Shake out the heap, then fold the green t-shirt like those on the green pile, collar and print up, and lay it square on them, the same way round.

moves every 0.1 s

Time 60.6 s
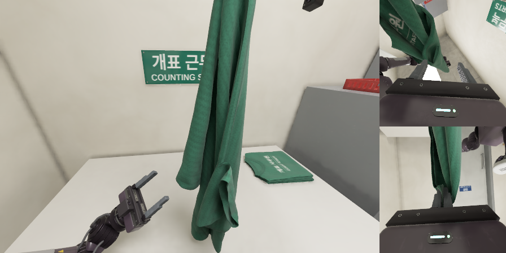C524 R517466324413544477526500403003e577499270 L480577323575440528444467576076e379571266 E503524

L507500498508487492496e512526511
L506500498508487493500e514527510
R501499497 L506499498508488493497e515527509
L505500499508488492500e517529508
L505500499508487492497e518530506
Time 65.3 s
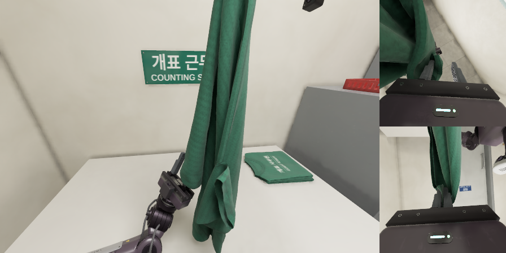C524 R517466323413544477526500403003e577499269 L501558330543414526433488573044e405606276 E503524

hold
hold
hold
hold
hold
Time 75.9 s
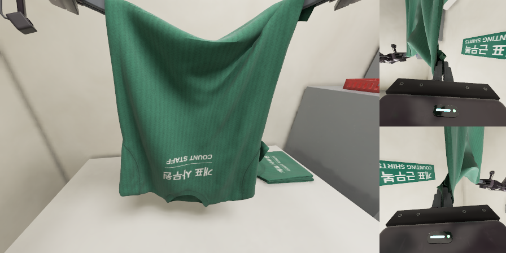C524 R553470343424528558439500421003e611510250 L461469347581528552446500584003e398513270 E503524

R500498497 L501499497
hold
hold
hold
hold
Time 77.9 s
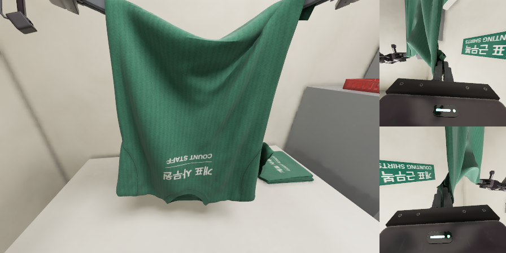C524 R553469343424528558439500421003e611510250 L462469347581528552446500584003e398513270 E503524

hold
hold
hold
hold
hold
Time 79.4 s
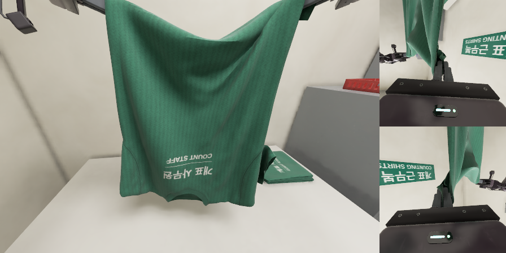C524 R552469343424528558439500421003e611510250 L462469347581528552446500584003e398513270 E503524

hold
hold
hold
hold
hold
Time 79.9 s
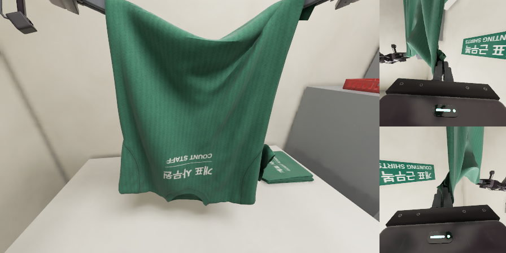C524 R552469343424528558439500421003e611510250 L462469347581528552446500584003e398513270 E503524

hold
hold
hold
hold
hold
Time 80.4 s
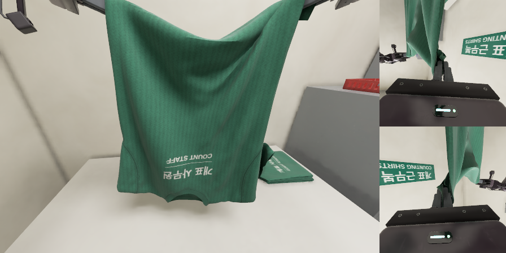C524 R552469343424528558439500421003e611510250 L462469347581528552446500584003e398513270 E503524

hold
hold
hold
hold
hold
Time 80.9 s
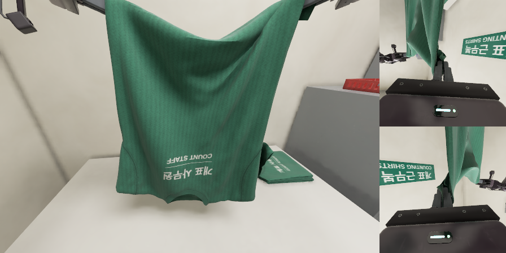C524 R552469343424528558439500421003e611510250 L462469347581528552446500584003e398513270 E503524

hold
hold
hold
hold
hold
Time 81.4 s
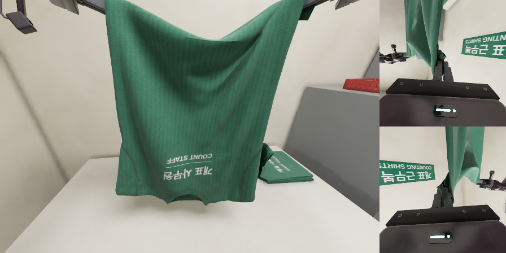C524 R552469343424528558439500421003e611510250 L462469347581528552446500584003e398513270 E503524

hold
R500499498503499498500 L499499498503501502500
R500499498507498495500 L499499498507502504500e498499497
R500499498510497492500 L500499498511504506500
R501499498513496490500 L499499498514505508500
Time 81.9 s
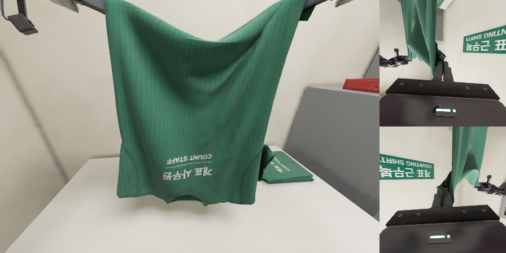C524 R553469343424528559442512419003e611510249 L461469347581527551450488586003e397513269 E503524

R500499498514495489500 L499498498515505509500
R500499499514495489500 L500498498515505510500
R500498498514495490500 L500499498515505510500
R501498498514495490500 L500499498515505509500
R501499498514495489500 L499498498515505509500
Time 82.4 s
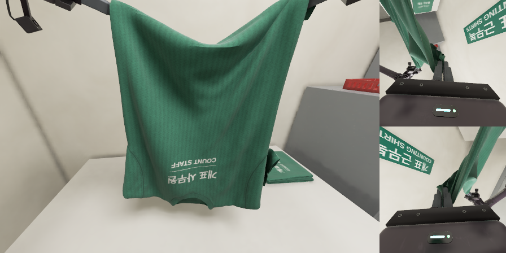C524 R553469343424527559455544422003e612509247 L461469347581528551463456582003e397512267 E503524

R500498498514495489500 L499498498515505509500
R500498498513495489500 L499499499515505509500
R500498498514495489500 L500499499515505509500
R500499499514495489500 L499499498515504509500
R501499499514495490500 L499498498515504509500
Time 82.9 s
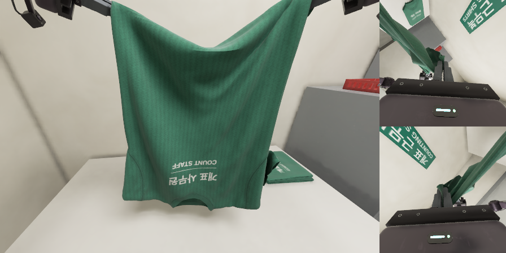C524 R553469343424528559476571434003e611508245 L461468347581527552481428567003e397511266 E503524

R501498498514495490500e499500503 L500498498515505509500
R501498498514495489500 L500499498514505509500
R500499498513495489500 L500499498514505509500
R500499498513495489500 L499498499515505510500
R500498498514495489500e497499505 L499499498515505510500
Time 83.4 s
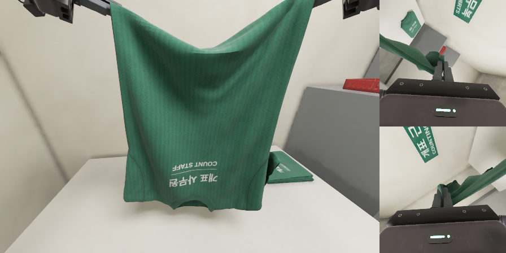C524 R553468343424528558498589455003e611507245 L461468347581528552502411545003e397510264 E503524

R500498498514495489500 L500498497514506509500e501496494
R500499499513495489500 L500499499514506510500
R500498498513495489500 L500499499515505510500
R500499498513495489500e497498503 L499499498515505509500
R500499498513494489500 L499498498514505509500
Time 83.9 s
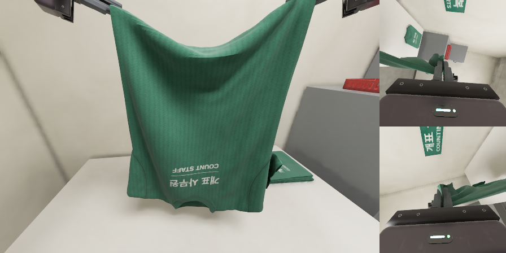C524 R553467343424529558521596480003e609506245 L461468347581529551524404517003e397508261 E503524

R500499499513494489500 L499498498514505510500
R501499498514495489500e498498502 L500499499515505510500
R501499498514495489500 L500499498515505509500
R501498498513495489500 L499499498514505509500
R500498498513495488500e496497502 L499498498514505510500
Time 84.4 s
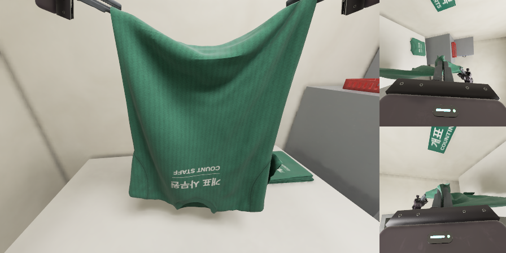C524 R554467343424530558542590508003e608505245 L460467347581530551542410488003e397506259 E503524

R499498498514495489500 L499498498515506510500
R500499498514494489500e498499504 L499499498515506509500
R501499498513494489500 L500499499514505509500
R500499499513494489500 L500498499514505509500
R500499498513494489500 L500498498514506510500
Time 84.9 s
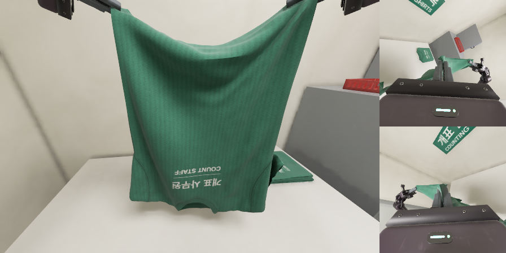C524 R554467343424531558558573536003e608505245 L460467347580531551554427459003e398505257 E503524

R500498497513494489500e497498503 L499499497514506510500
R500498498513495489500 L500499498515506509500
R500499499513495489500 L500499499515506509500
R500499499514494489500e497499503 L499499499514506510500
R501499498513494489500 L499498498514506510500
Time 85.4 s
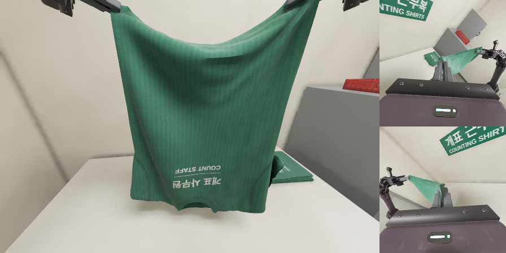C524 R554466343425532558566547559003e607504245 L460467347580533550560453435003e399503255 E503524

R501499498513494489500 L500498498514506509500e503499503
R500498498513494489500e497498503 L500499498514506509500
R500499498513494489500 L499499498515506509500
R500499498513494489500 L499498498515506510500e503498503
R500499498513494489500e497499504 L499499499514505509500
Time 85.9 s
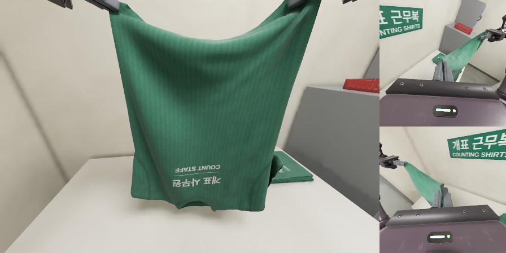C524 R554466343425534557564516575003e606503244 L460466347580534550557485419003e400503255 E503524

R501499498511495491500 L500499499511504507500
R501499499507497494500 L500499498508503506500
R500499498504499497500 L500499498504502503500
R499499498
hold
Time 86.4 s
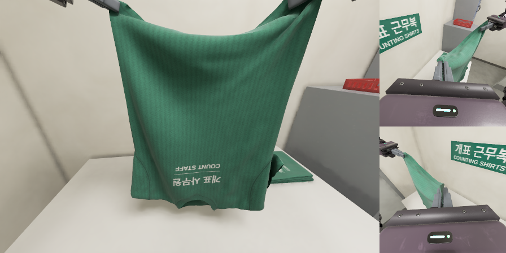C524 R554466343426534558561500579003e605502245 L460466347579534550554500416003e400502254 E503524

hold
hold
hold
hold
R500499499
L499499499
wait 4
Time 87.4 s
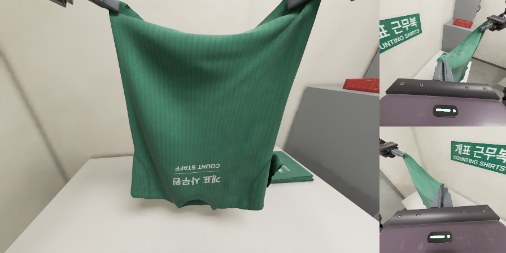C524 R554466343426534558561500579003e605502245 L460466347579534550554500416003e400502254 E503524

hold
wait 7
R503496498499499499500 L497496498500500501500
R507493498499499498500 L493493498499500502500
R508492498499500498500 L492492499499500502500
R507492497499500498500 L493492498499500502500e516491506
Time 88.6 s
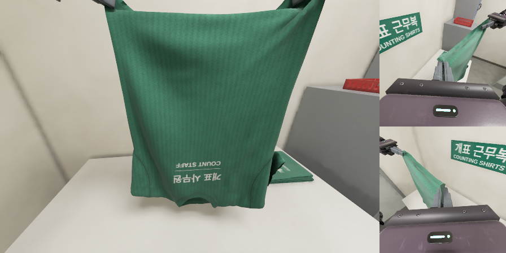C524 R557464343426536557561500579003e601499245 L457464347579536550554500416003e404500254 E503524

R504494497 L495494498
hold
hold
hold
hold
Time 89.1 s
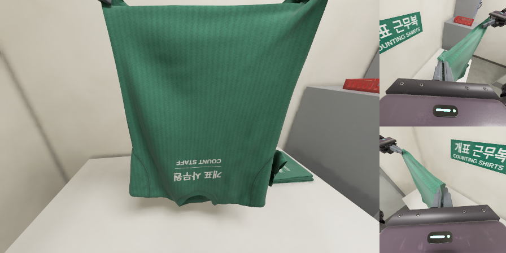C524 R558463343426537556561500579003e599498246 L456463347578538550554500416003e406498255 E503524

R500526499e520516502 L500526499
R501544499e534529503 L500544498e463530504
R502509499e504505507 L499508499e497506508
R501470499e469477509 L499470499e532477507
R499493496e492494504 L501494496
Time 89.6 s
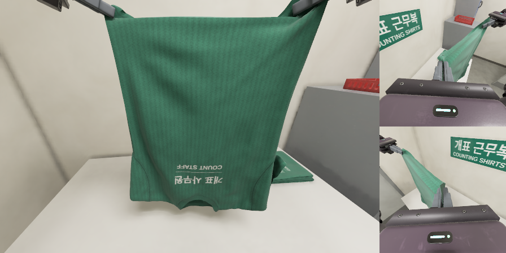C524 R558467343426537556561500579003e601500247 L456467347578537550554500416003e404500256 E503524

R499528495 L500529495
R500505498 L498505499
R500466500 L499466500
R500467497 L501467497
L500487496
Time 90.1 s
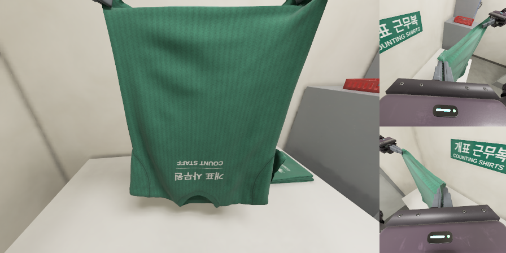C524 R558463343426537556561500579003e597498248 L456463347578538549553500416003e408497257 E503524

R500498497
R500499499 L500500499
hold
hold
hold
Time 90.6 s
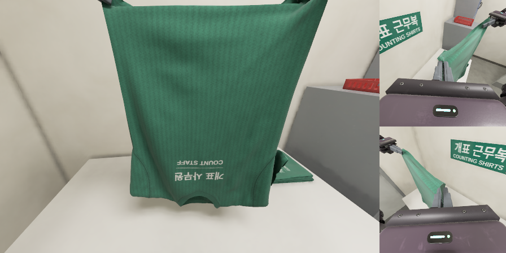C524 R558463343426537556561500579003e597497248 L456463347578538550554500416003e409497257 E503524

hold
hold
hold
hold
hold
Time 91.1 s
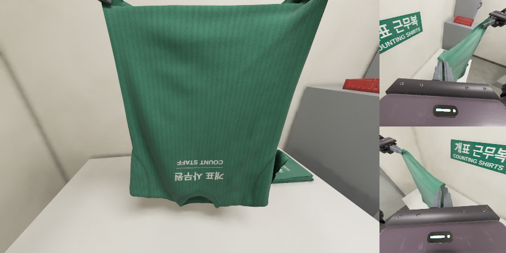C524 R558463343426537556561500579003e597497248 L456463347578538550554500416003e409497257 E503524

hold
hold
hold
hold
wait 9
B501500495
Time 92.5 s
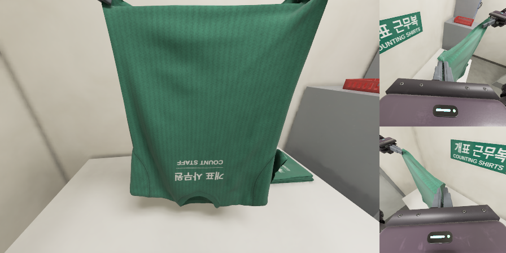C524 R558463343426537556561500579003e597497248 L456463347578538550554500416003e409497257 E503524

B503501484
B506502471
B509503459
B511503448
B513503439
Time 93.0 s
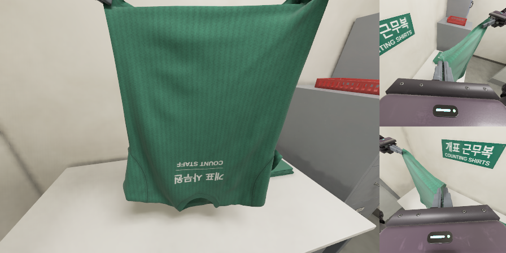C524 R558463343426537556561500579003e597497249 L456463347578537550554500416003e409497258 E503524

B515503433
B516503429
B515504427
B515504428
B515503431
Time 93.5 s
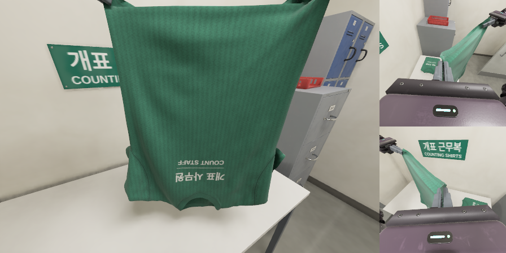C524 R558463343426537556561500579003e597497248 L456463347578538550554500416003e408497257 E503524

B514503437
B511503444
B509502454
B507502465
B505502478
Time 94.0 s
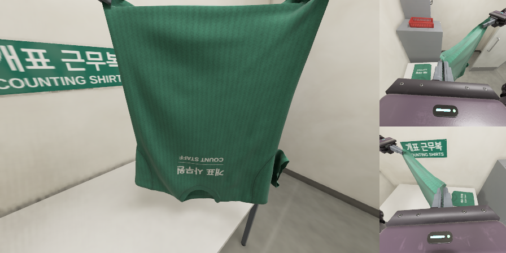C524 R558463343426537556561500579003e597497248 L456463347578538550554500416003e408497256 E503524

B502501491
hold
hold
hold
hold
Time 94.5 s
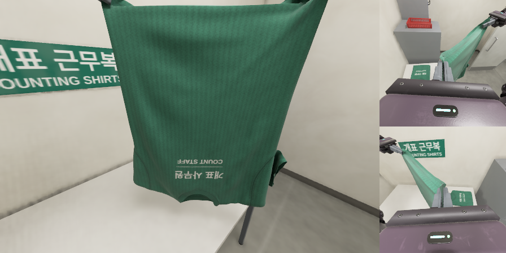C524 R558462343426537556561500579003e597497248 L456463347578537550554500416003e409497257 E503524

hold
hold
R496501498500501500500 L500501505501499499500
R491504497500502500500 L499504513502497499500
R486507497500504500500 L499507522502496498500
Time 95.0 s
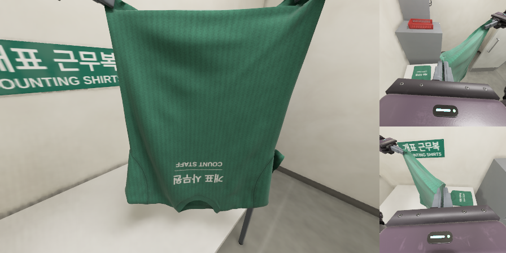C524 R556464343427537557562500579003e598498248 L456464350578536552555500417003e408498259 E503524

R484509497501505500500 L500508528502495497500
R483509497501505500500 L500509531503494497500
R483509497500505500500 L500509531503494497500
R482509496500505501500 L500509530503494497500
R482508495501505501500 L500509530503494497500
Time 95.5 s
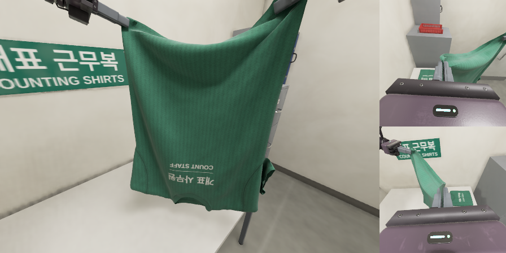C524 R546469342433536565569500572003e606503247 L456469368573530561564501423003e406504266 E503524

R482508495501505500500e506508508 L500509530503494497500
R482509496500505500500e503507511 L500508531504494497500
R483510497500505500500e502506510 L500509531504495497500
R483509497500505500500 L500509531503495497500
R483509496500505501500 L500508530503494496500
